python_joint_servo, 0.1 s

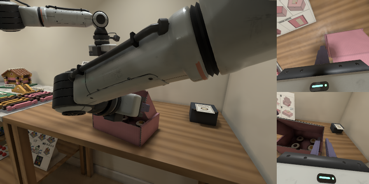R joints 99 47 -123 136 5 -82 109, 531 -180 144, 93 0 -37, 2 -100 4, 22. L joints 106 4 -103 44 106 -89 38, 618 70 190, 10 0 -100, -1 -100 0, 0. Torso joints 373. Base. Camera 158 -382 301, 84 49 -24, 52 -86 4
right.servo_j([1.722, 0.813, -2.144, 2.368, 0.086, -1.434, 1.899])
right.gripper.move(0.022)
left.servo_j([1.858, 0.073, -1.797, 0.774, 1.857, -1.558, 0.670])
left.gripper.move(0.000)
torso.move(0.373)
base.move(0.000, 0.000, 0.000)

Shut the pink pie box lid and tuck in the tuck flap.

right.servo_j([1.806, 0.911, -2.179, 2.418, 0.114, -1.367, 1.719])
left.servo_j([1.778, 0.034, -1.825, 0.722, 1.827, -1.485, 0.654])
